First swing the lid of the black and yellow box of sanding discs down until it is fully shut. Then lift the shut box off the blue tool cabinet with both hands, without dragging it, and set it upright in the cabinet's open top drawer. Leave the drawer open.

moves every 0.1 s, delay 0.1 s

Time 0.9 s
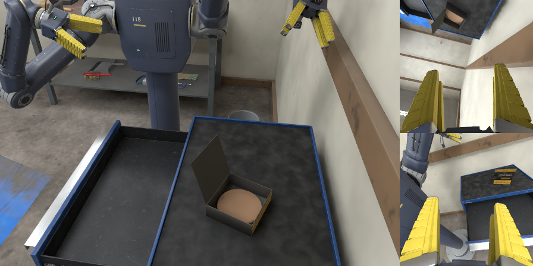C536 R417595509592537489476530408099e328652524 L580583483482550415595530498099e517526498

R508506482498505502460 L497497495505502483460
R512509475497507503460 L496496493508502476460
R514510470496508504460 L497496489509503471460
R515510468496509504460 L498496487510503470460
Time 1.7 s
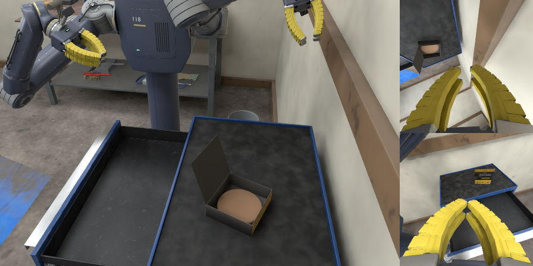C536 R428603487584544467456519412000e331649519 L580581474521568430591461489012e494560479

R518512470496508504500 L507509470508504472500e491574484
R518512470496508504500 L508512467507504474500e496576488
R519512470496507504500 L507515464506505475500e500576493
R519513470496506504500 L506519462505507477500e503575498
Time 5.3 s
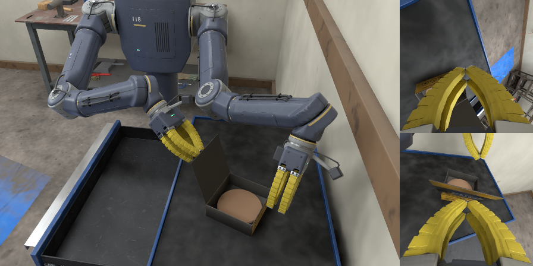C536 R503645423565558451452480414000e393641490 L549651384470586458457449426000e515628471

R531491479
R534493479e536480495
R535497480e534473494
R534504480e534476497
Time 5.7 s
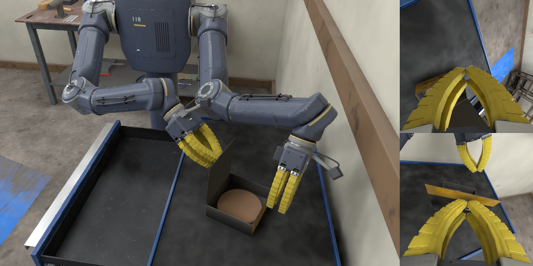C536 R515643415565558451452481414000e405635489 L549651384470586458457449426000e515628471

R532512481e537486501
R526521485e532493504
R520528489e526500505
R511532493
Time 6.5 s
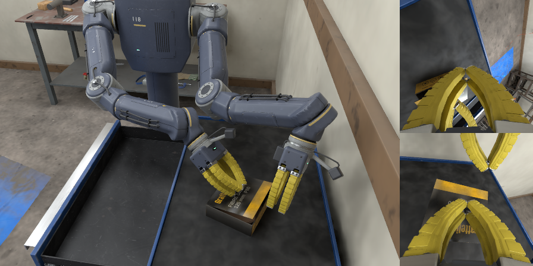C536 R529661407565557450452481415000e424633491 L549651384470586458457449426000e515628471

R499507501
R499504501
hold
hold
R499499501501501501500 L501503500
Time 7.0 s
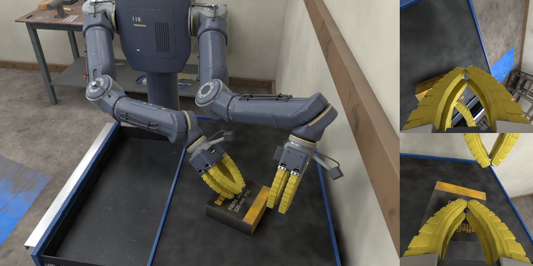C536 R528663407565557450452480415000e423635491 L550651384470586458457449426000e515628471

R497494502501501503500 L501507502
R490490506501502506500 L502513504
R481489510501502508500 L502518506
R469492516501503510500 L504523507500500499500
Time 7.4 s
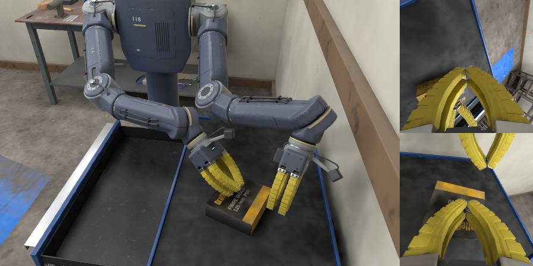C536 R527661408562560449451479415000e421632490 L550654384470586458457449426000e514630472

R462498520502503512500 L504526507501500499500
R461502521503504513500 L503525506
R466507519503503513500 L502524505
R477515513503503513500 L501522504
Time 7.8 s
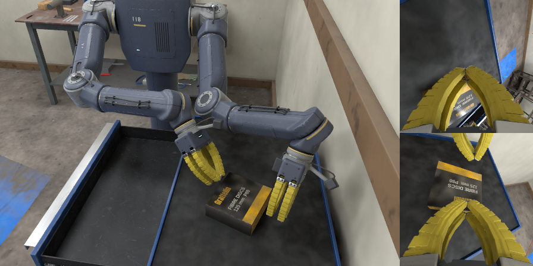C536 R512659416549570448451473417000e407626486 L551664387471586459456450425000e514637474

R489523506503503512500 L499519504
R499527500502503510500e516490499 L498517503
R503525497501502507500e518494501 L497514503
R505518497 L497509502
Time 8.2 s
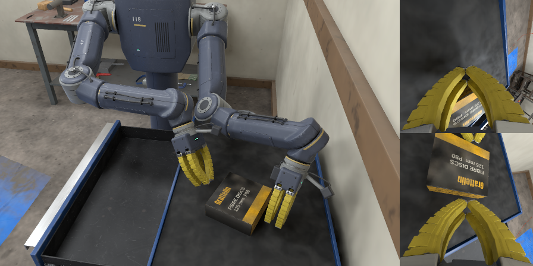C536 R506669419533579448452466419000e409622486 L551673389471586459456450425000e513644477

R504512499501500501500 L498506501
R502506500 L498503500
hold
hold
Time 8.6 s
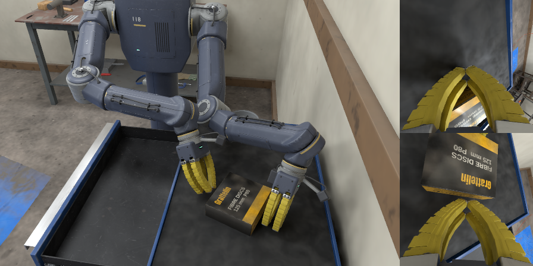C536 R508674418532580449453466419000e411623486 L550675389471586459456450425000e513646477

hold
R502499498 L497500503
R505499497 L493500505
R507500497 L492500505
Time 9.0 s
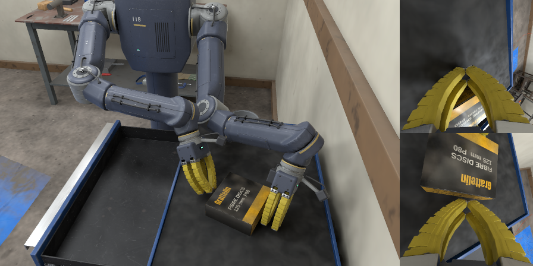C536 R508673418532580449453466419000e412623486 L549675390471586459456450425000e512646477

R506500497 L494500504
R505499498 L496499503
R502497498 L498497501
R502491498 L497492500
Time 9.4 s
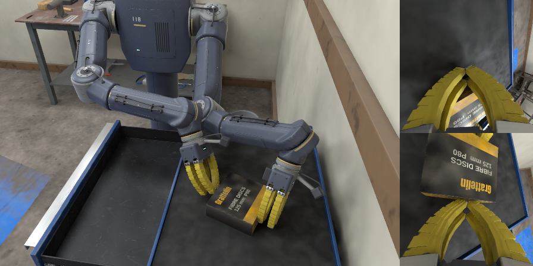C536 R510673417532580449453466419000e415623487 L547675392471586459456450425000e508647478

R501485499 L498486500
R501479499 L498479501
R501477499 L498476501
R501479499 L497479500
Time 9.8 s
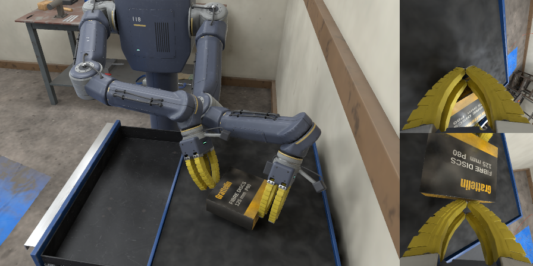C536 R510667417532580448453466419000e414619486 L547668392471586458457450425000e507643476

R502484500 L498484500
R502491499 L498492500
L498497501
hold
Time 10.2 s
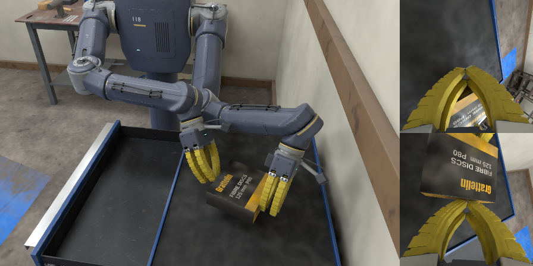C536 R510661417532580449453466419000e414614485 L547663392471586459457450425000e506638475

hold
R495500500500502500500 L490500500500502500500
R487500500500503500500 L481500498500503500500
R474499500500504500500 L468499497501505500500
R465499501500505500500 L457499496501506500500
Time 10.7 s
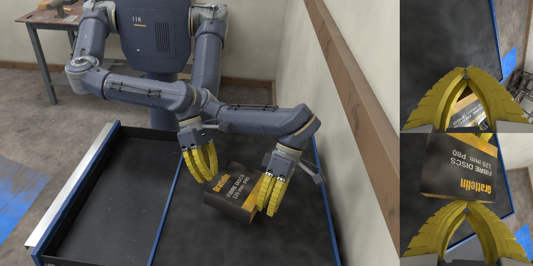C536 R506661417530580448450466420000e408614484 L543663391470586459455450426000e502638475

R457499501500507500500 L447499495500507500500e472501505
R452500502500508500500 L441499494500508500500e471502506
R450500501501508500500 L439500494500509500500
R450500501501508500500 L439499495500509500500
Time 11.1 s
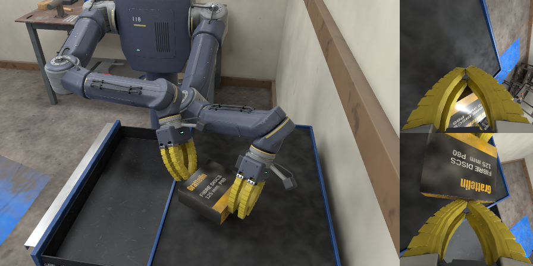C536 R490660418526579445444466425000e395613484 L524662389468587462449450430000e494638477

R450500501500508500500 L439499495500509501500
R451501501500508500500 L439500495500509501500
R450503501500507500500 L439502495500508501500
R451503500500507500500 L440503496500507500500
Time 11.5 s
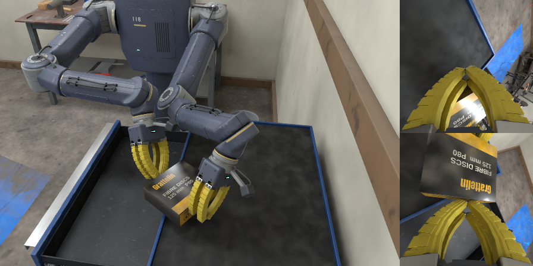C536 R469661419519579443435466432000e378612486 L499662386463587466441450437000e483637479

R450505500500507500500e463505511 L439504496500507500500e483500506
R450505500500507500500 L439505496500507501500e486499505
R451506500500506500500 L441505497500507501500e488497504
R453506500500506500500 L443505497500507501500
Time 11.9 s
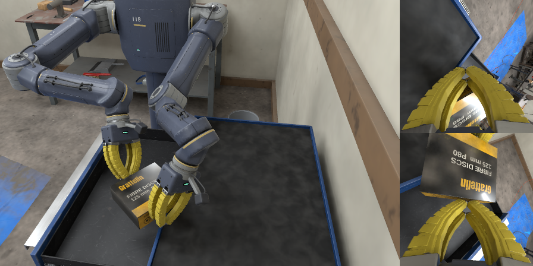C536 R448662420514579441429466438000e361614490 L475664384461587470435451442000e475636482

R459512500500506500500 L449511498500506501500
R465520500500505501500 L458519499500505501500
R474529500 L469529501
R482536500500501500500 L478536502
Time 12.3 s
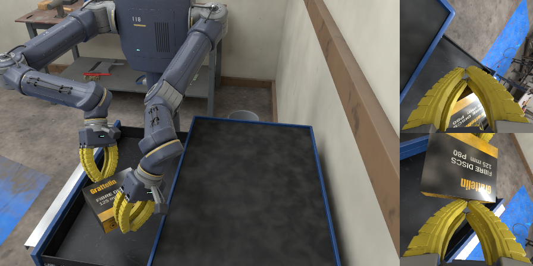C536 R429669421509580440424466444000e347618497 L453671383458587474430451448000e473636483

R486541500 L484540503500501501500
R489542500 L487542503
R491540500 L489540503
R493536500 L491537503
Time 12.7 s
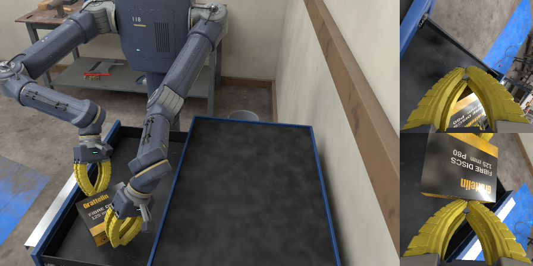C536 R423685421509580440424467444000e344629501 L447687383458587474430451448000e475643485

R495531500 L493531503
R498525500 L496526502
R500518499 L498519502
R501513499 L499513502
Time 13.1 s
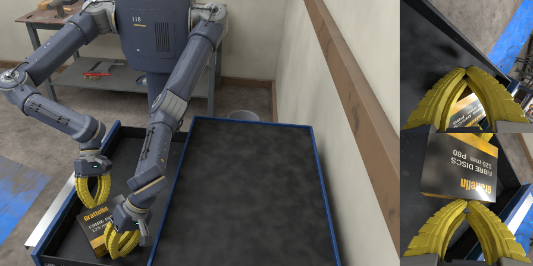C536 R421697421509580440424467444000e344635503 L445699383458587474430450449000e477646485

R501508499 L498508502
R501505499 L498505501
hold
hold
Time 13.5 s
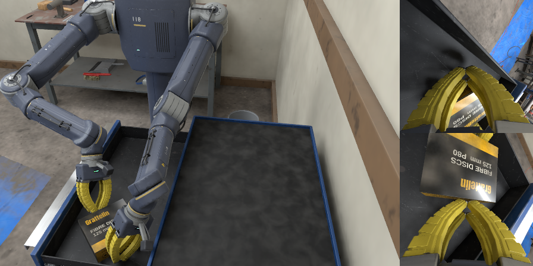C536 R421701421509580440424466445000e345638503 L445702383457587474430450449000e478647485

R499500500 L499501500
R498499501 L500499499
R497495503 L502494497
R497489505500500500540 L503486496500500500540
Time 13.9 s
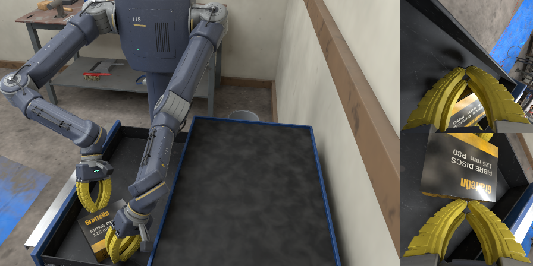C536 R421701422509580440424466444000e345638504 L445702383457587474430450449000e479646484

R498477505500500500540 L504473496500500500540
R500465505500500500540 L504462498500500500540
R501454505500500500540 L506453500500500500540
R502449507501500500540 L507447501500500500540
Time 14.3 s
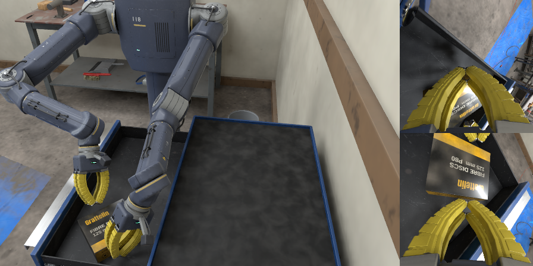C536 R420691424509579440424466445000e342632503 L446692382457587474430450449000e477643483

R503447508501500500540 L510446500500500500540
R505449510501500500540 L510450500501500500540
R504459509501500500540 L508463500501500499540
R502472506500500500540 L505477500500500499540
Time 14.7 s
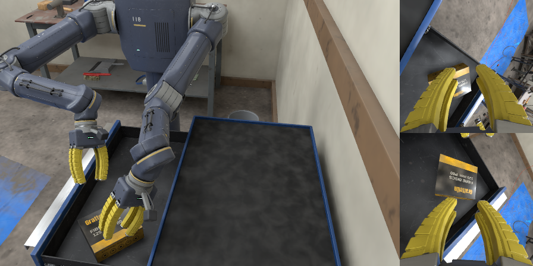C536 R422667428509579440424466444055e339616501 L451667382457586474431450449055e472633482

R501486503500500500540 L502490500500500500540
R501496501500500500535 L501496500500500500534
hold
hold
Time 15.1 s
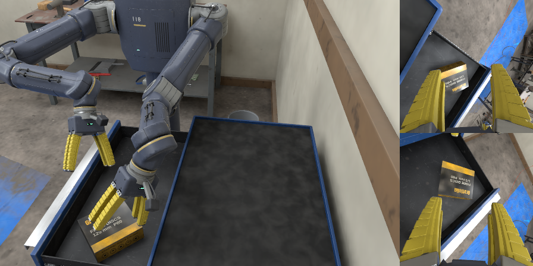C536 R422661429509579440424466444102e339613501 L452663382457587474430450449103e471632482

hold
hold
hold
hold
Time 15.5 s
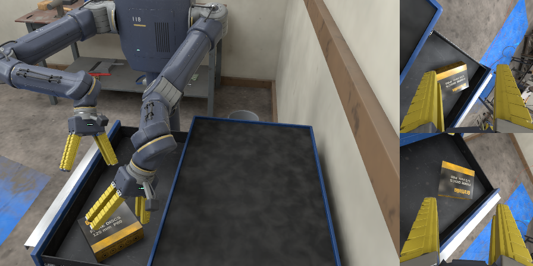C536 R422662429509579440424466444110e339614501 L452664382458587474430450449110e471632482

hold
hold
hold
hold
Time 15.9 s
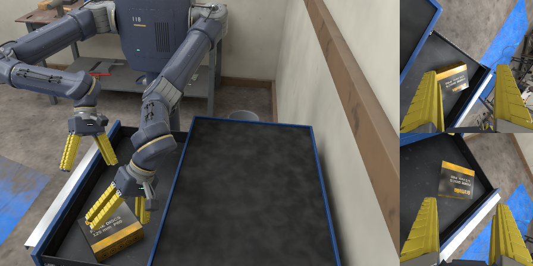C536 R422662429509579440424466444110e339614501 L452664382458587474430450449110e471632482

hold
hold
hold
hold
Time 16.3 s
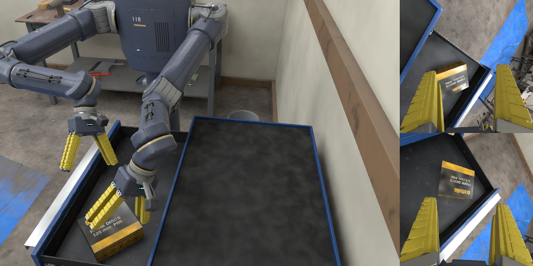C536 R422662429509579440424466444110e339614501 L452664382458587474430450449110e471632482

done
